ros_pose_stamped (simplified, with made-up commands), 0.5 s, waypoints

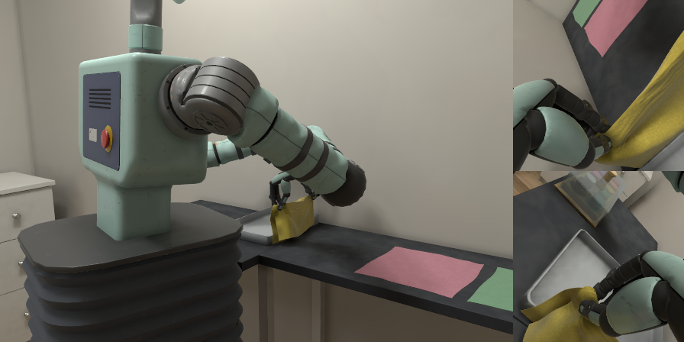R 414 79 101, 0 0 -100, -22 98 0, 0, tips 19 41 101, 17 51 105, 4 33 102. L 563 127 102, 13 4 -99, -37 93 -1, 0, tips 11 -40 101, 18 -47 106, 3 -45 105. Base. Camera -338 -905 429, 56 81 -18, 82 -57 -2
right_pose: {position: {x: 0.4142, y: 0.0790, z: 0.1008}, orientation: {x: 0.110, y: -0.994, z: 0.001, w: 0.000}}
right_gripper: {position: 0.0000}
right_thumb: {thumb_x: 0.0190, thumb_y: 0.0408, thumb_z: 0.1015}
right_index: {index_x: 0.0171, index_y: 0.0512, index_z: 0.1051}
right_middle: {middle_x: 0.0043, middle_y: 0.0327, middle_z: 0.1023}
left_pose: {position: {x: 0.5628, y: 0.1273, z: 0.1019}, orientation: {x: -0.187, y: 0.980, z: 0.007, w: 0.068}}
left_gripper: {position: 0.0000}
left_thumb: {thumb_x: 0.0112, thumb_y: -0.0401, thumb_z: 0.1014}
left_index: {index_x: 0.0177, index_y: -0.0467, index_z: 0.1056}
left_middle: {middle_x: 0.0029, middle_y: -0.0453, middle_z: 0.1052}
base: {forward: 0.0000, left: 0.0000, turn_left: 0.000}

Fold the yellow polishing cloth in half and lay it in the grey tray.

right_pose: {position: {x: 0.4011, y: 0.1292, z: 0.0830}, orientation: {x: 0.109, y: -0.994, z: 0.000, w: -0.002}}
right_thumb: {thumb_x: 0.0150, thumb_y: 0.0470, thumb_z: 0.0985}
right_index: {index_x: 0.0170, index_y: 0.0419, index_z: 0.1020}
right_middle: {middle_x: 0.0043, middle_y: 0.0317, middle_z: 0.1011}
left_pose: {position: {x: 0.5500, y: 0.1776, z: 0.0829}, orientation: {x: -0.187, y: 0.980, z: 0.007, w: 0.067}}
left_thumb: {thumb_x: 0.0143, thumb_y: -0.0486, thumb_z: 0.0981}
left_index: {index_x: 0.0166, index_y: -0.0341, index_z: 0.1003}
left_middle: {middle_x: 0.0036, middle_y: -0.0394, middle_z: 0.1023}
base: {forward: 0.0001, left: -0.0002, turn_left: 0.000}
